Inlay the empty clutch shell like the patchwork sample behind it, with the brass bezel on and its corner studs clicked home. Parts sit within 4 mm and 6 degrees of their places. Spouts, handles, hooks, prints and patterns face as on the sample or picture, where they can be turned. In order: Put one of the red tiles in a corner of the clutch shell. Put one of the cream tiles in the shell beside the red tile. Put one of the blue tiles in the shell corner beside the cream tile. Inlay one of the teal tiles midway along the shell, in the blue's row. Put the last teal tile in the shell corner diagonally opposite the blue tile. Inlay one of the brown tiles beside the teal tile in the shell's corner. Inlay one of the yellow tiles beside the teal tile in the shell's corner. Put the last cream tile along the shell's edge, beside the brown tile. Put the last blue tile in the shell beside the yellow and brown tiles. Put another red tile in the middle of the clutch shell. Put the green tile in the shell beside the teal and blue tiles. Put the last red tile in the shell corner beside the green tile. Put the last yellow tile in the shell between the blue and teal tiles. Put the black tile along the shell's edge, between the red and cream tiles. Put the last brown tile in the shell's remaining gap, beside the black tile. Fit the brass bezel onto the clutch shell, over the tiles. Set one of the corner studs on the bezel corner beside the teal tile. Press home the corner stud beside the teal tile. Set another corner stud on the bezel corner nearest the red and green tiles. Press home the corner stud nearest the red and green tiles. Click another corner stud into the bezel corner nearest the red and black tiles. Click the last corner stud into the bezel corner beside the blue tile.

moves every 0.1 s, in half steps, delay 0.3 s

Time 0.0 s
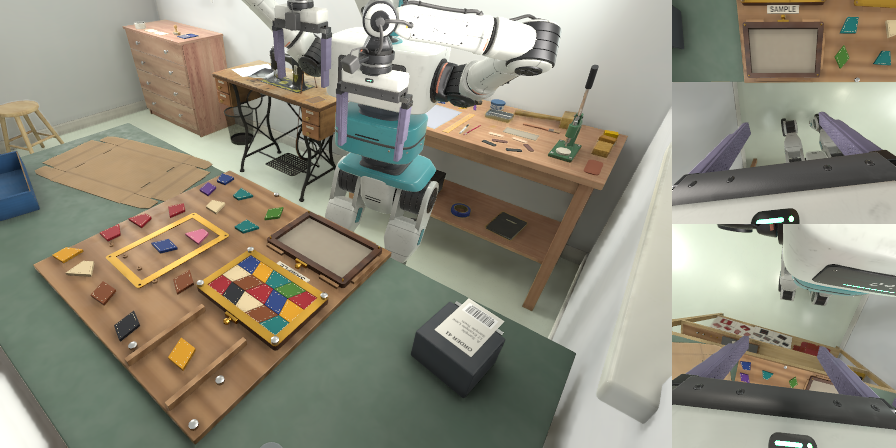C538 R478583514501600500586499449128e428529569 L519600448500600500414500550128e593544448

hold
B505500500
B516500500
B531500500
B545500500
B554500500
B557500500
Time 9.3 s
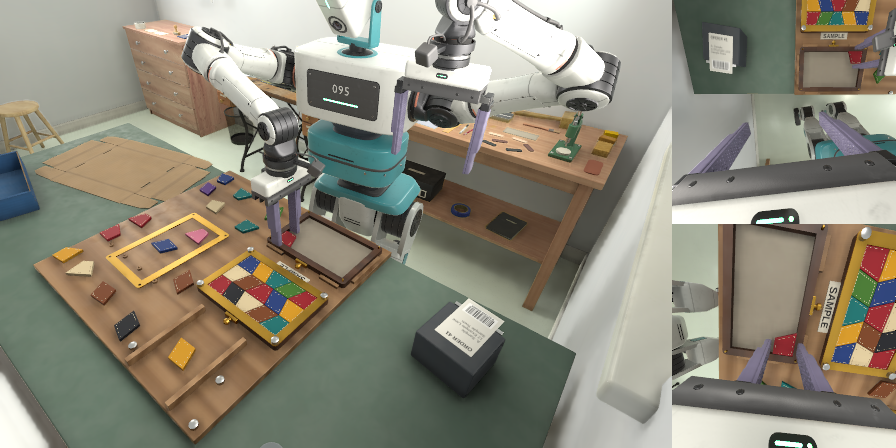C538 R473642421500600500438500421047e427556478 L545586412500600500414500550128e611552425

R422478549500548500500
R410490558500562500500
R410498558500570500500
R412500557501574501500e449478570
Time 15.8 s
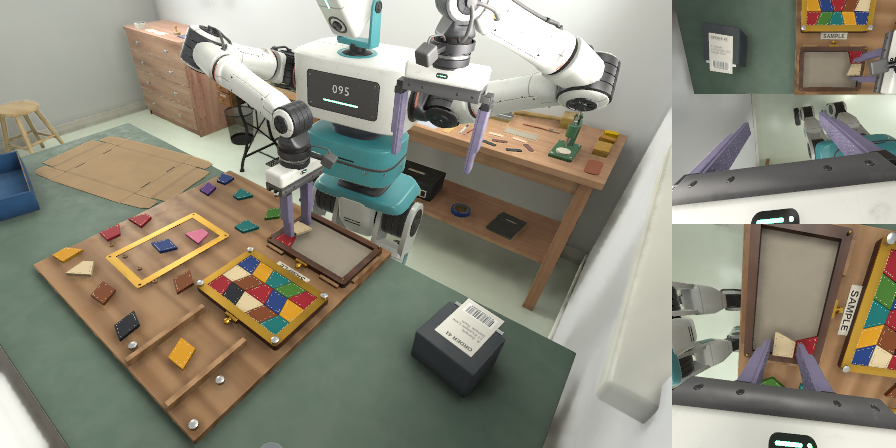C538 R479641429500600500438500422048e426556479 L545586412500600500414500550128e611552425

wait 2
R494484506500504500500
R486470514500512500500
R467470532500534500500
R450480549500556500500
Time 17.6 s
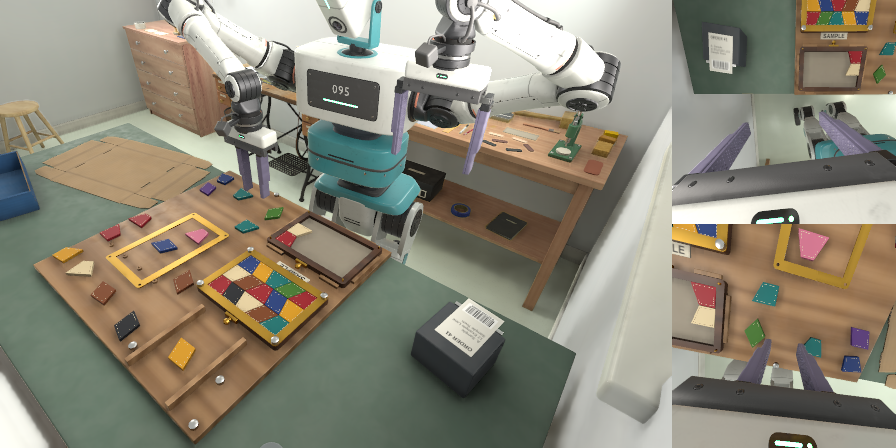C538 R449635458500600500423500563047e406540511 L545586412500600500414500550128e611552425

R448500548500586503500e454542567
R447500552500584503500e456552571
R444502555501582501500e462556580
R442504555501578501500e470556583
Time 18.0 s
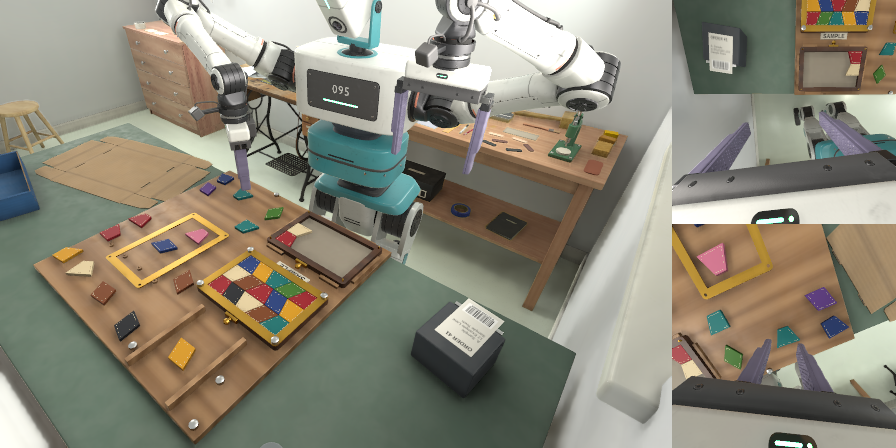C538 R439635469501600500476500597047e399542525 L545586412500600500414500550128e611552425

R447508552501564501500e477556578
R457512542501546501500e483556561
R474520527501526501500
R486522514
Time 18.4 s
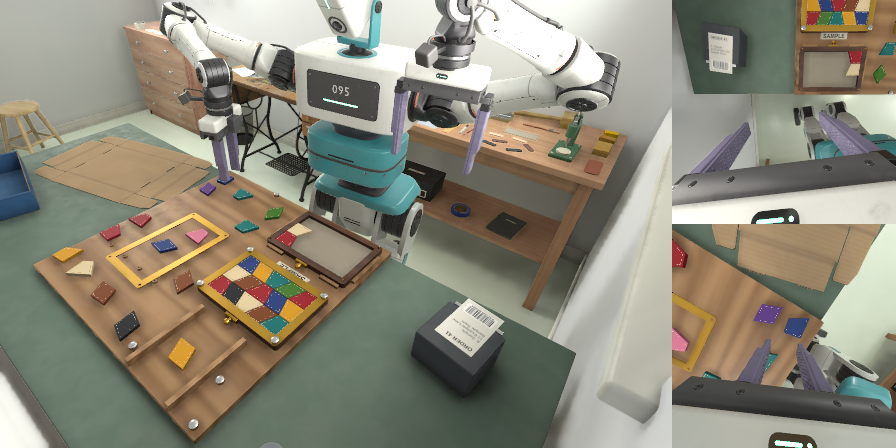C538 R426636482500600500539500592047e390558547 L545586412500600500414500550128e611552425

R496514504
hold
hold
hold
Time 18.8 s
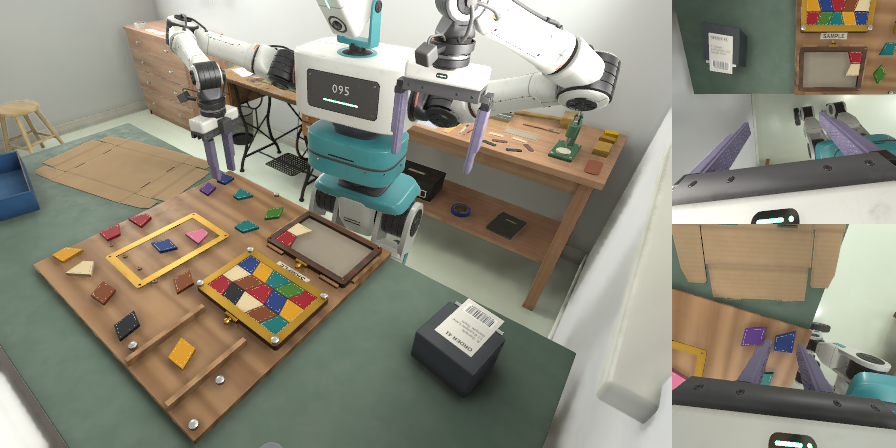C538 R423640486500600500550500587047e389564553 L545586412500600500414500550128e611552425

hold
R499510499500500500497
R499520499
R500522500
R500516500
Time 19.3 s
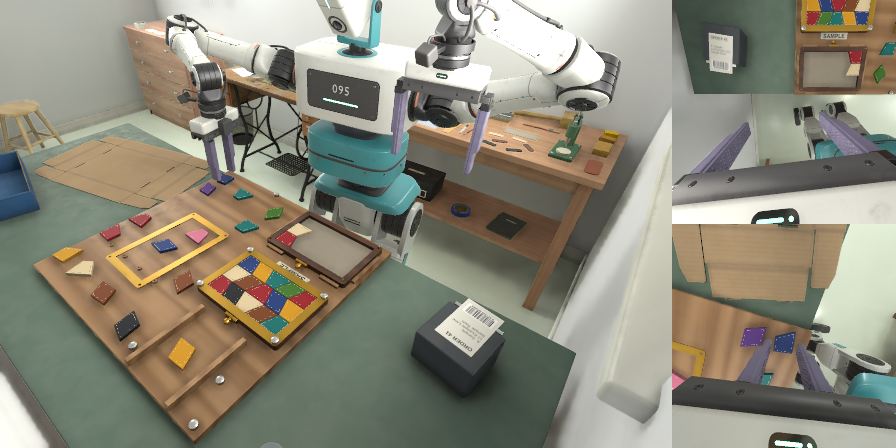C538 R423640486500600500550500587047e389564552 L545586412500600500414500550128e611552425

R500508500
R500504500
hold
R500500500500500500492
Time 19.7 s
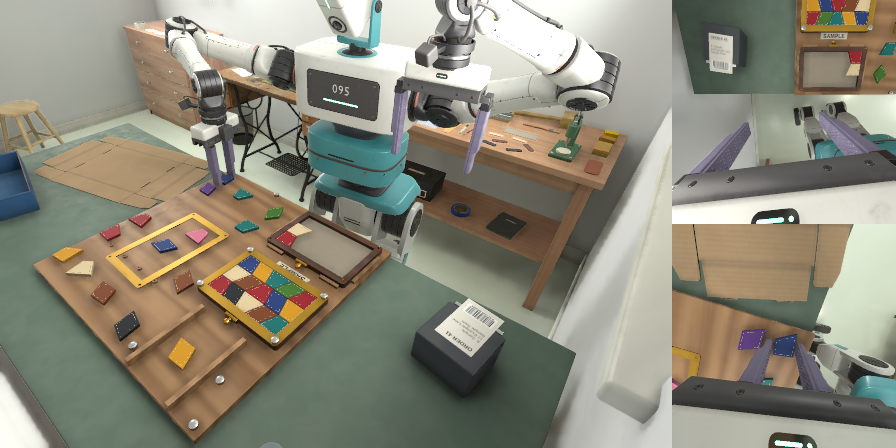C538 R422644486500600500550500587044e388565552 L545586412500600500414500550128e611552425

hold
hold
hold
hold
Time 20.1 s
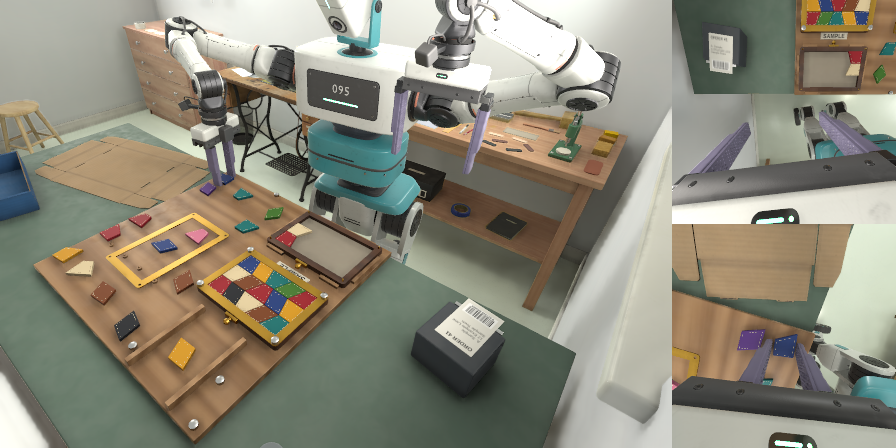C538 R422644486500600500550500587043e388565552 L545586412500600500414500550128e611552425

hold
R503480497500496500500
R510462493500488500497
R531456477500468500500
R550462462500444500500
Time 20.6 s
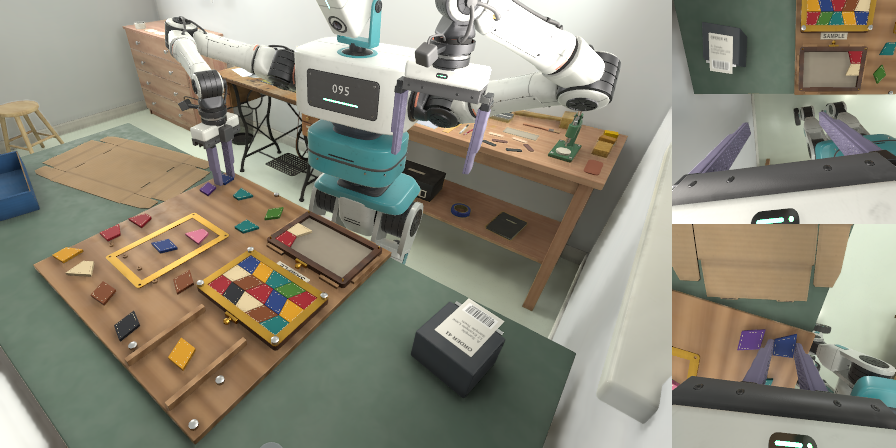C538 R422644486500600500550500587038e388565552 L545586412500600500414500550128e611552425

R561476454501428499500
R564488451500420497500
R563496452500416497500
R557500455499416499500
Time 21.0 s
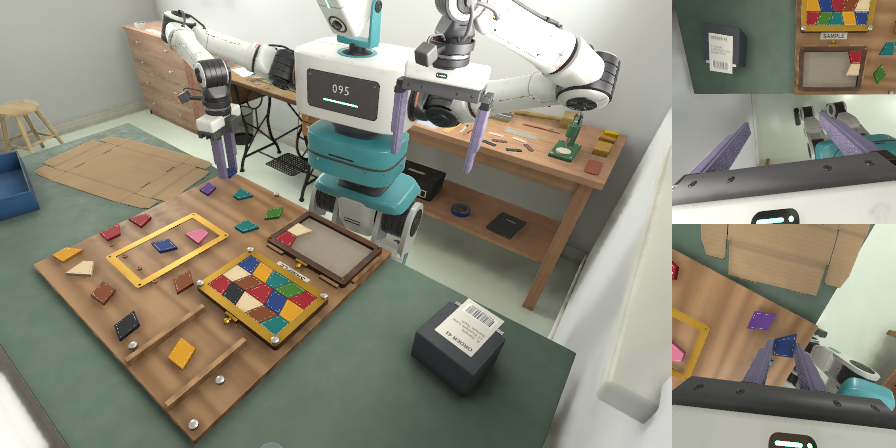C538 R428636481499600500527500596038e389559544 L545586412500600500414500550128e611552425

R554500458499416499500e523490430
R553500459499416499500e524492435
R553500459499414499500e524498435
R552500461500414497500e524504437
